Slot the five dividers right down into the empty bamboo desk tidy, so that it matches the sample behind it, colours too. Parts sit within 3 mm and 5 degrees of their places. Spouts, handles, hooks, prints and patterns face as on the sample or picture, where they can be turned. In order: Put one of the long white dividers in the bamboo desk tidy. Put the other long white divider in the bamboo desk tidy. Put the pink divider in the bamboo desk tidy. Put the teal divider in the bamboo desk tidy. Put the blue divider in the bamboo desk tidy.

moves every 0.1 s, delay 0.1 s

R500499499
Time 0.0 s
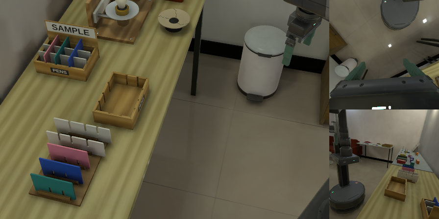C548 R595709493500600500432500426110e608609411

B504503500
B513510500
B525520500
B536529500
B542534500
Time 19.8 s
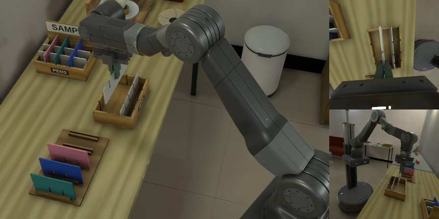C548 R460743506500600500595500470003e515648441

R500508500
R500504499
R501501499
hold
hold
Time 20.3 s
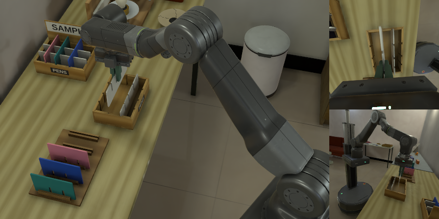C548 R460747507500600500596500473003e514650442

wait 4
R500503500
R500507501
R500511501
R500511500
R500510499
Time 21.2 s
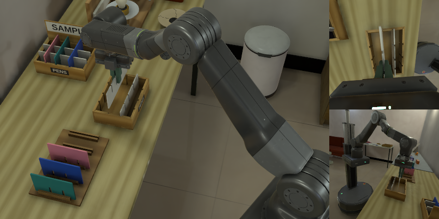C548 R460750508500600500596500473003e513651443

R500509499
R501508500
R501508500
R501510499
R501513499
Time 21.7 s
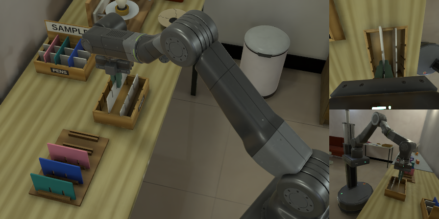C548 R460755508500600500596500473003e512654444

R501517500
R501521500
R501522500
R501521500
R501518500
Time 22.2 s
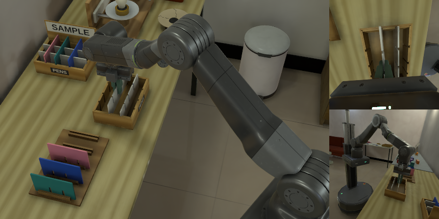C548 R460763508501600500596500473003e510658445

R501515500
R501509499
hold
hold
R501504500500500500524
R501501500500500500528
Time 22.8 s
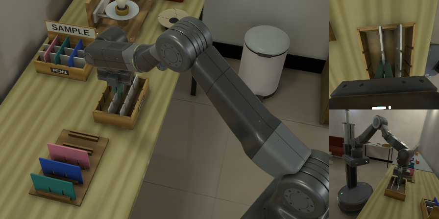C548 R460767508500600501596500473003e509660446

R501500500
hold
hold
R501497499
R500495499
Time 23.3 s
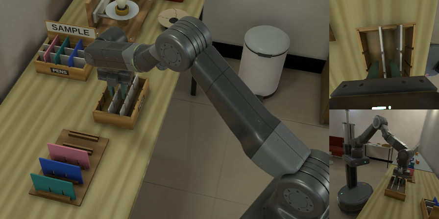C548 R460767508500600500596500473031e509660446

R500491499
R500479499
R500468496500502500500
R496460488500507500500
R492459478500514500500
